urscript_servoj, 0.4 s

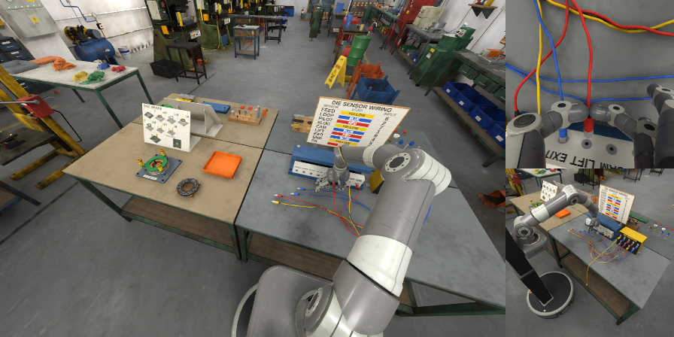R joints 24 61 29 78 -62 60 -84, 716 -116 63, 3 -17 -99, -1 99 -17, 0, tips 0 -14 157, 30 95 176, 0 9 159, -30 95 177. Torso joints 841. Base. Camera 16 179 889, 64 19 -74, 29 -96 0
servoj([0.4181, 1.0600, 0.4996, 1.3639, -1.0818, 1.0387, -1.4709])
rq_move(255)
set_thumb([0.000, -0.014, 0.157])
set_index([0.030, 0.095, 0.176])
set_middle([0.000, 0.009, 0.159])
set_ring([-0.030, 0.095, 0.177])
set_torso([0.841])
set_base([0.000, 0.000, 0.0000])

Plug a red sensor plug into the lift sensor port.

servoj([0.3988, 1.1091, 0.4860, 1.3041, -1.0857, 1.0331, -1.4687])
set_thumb([0.000, -0.009, 0.155])
set_index([0.030, 0.094, 0.177])
set_middle([0.000, 0.003, 0.156])
set_ring([-0.030, 0.094, 0.177])
set_base([0.000, 0.000, -0.0001])
